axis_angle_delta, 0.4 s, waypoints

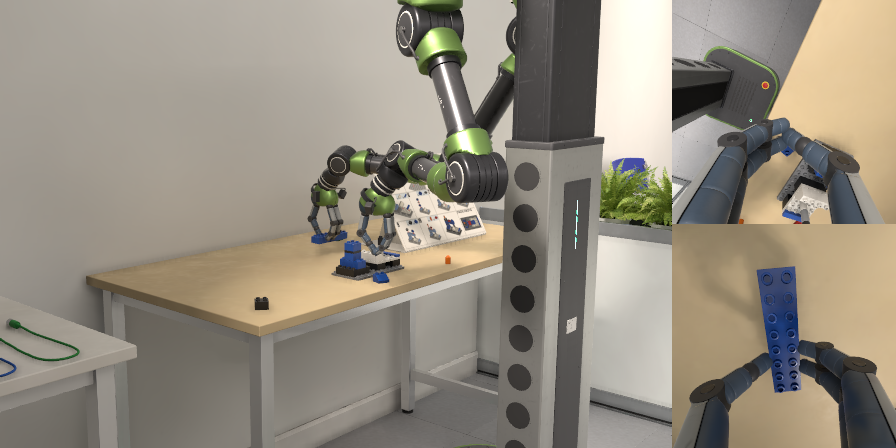R 641 -28 838, 0 0 -100, -100 -3 0, 25, tips 0 -20 144, 12 22 146, -12 22 146. L 254 192 882, 0 0 -100, 94 35 0, 0, tips 0 6 144, 12 -3 146, -12 -3 146. Base. Camera -1076 1775 1310, 67 -72 -17, -73 -68 0

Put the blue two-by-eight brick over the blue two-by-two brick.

right position: -13.2 6.9 6.8; rotation: -0.03 0.23 -0.97 3.1; gripper: 1.0; thumb: 0.0 2.6 -1.2; index: 0.0 -2.2 -0.9; middle: 0.0 -2.3 -0.9
left position: 0.0 0.0 0.0; rotation: 0.30 -0.95 -0.02 0.1; thumb: 0.0 0.0 0.0; index: 0.0 0.2 -0.1; middle: 0.0 0.2 -0.1
base: 0.0 0.0 0.0
